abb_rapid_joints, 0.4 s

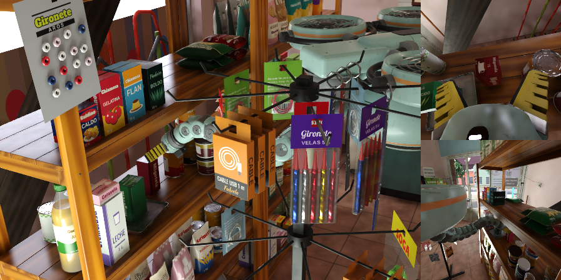R joints 59 15 -18 18 -26 -23 0, 685 -392 163, 55 -56 -62, -72 -69 -1, 87. Torso joints 690. Camera 889 1190 898, -22 -89 -40, -96 26 -5
MoveAbsJ [59.5,15.4,-17.6,17.6,-26.2,-22.6,-0.4], vmax, fine, tool0;
g_MoveTo 87.0;
Set_torso [690.1];

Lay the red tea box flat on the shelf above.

MoveAbsJ [60.6,16.3,-16.9,15.3,-24.7,-20.6,2.2], vmax, fine, tool0;
